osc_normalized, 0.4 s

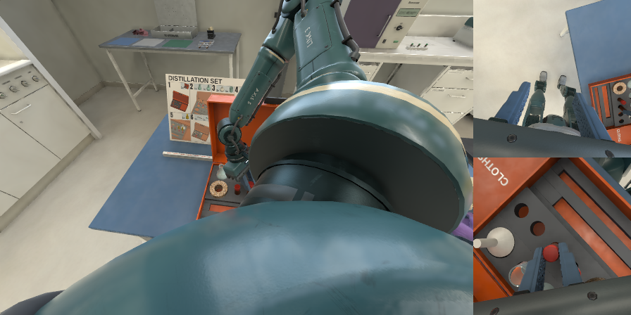R 200 -322 92, -39 1 -92, 4 100 -1, 20. L 360 104 434, 9 1 -100, 0 -100 -1, 60. Base. Head -55 50. Camera 73 -63 572, 37 -53 -77, -82 -57 0

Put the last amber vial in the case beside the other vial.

[0.001, -0.004, -0.061, 0.000, 0.000, 0.000, 0.70, 0.000, 0.000, 0.000, 0.000, 0.000, 0.000, -0.10, 0.000, 0.000, 0.000, 0.000, 0.000]
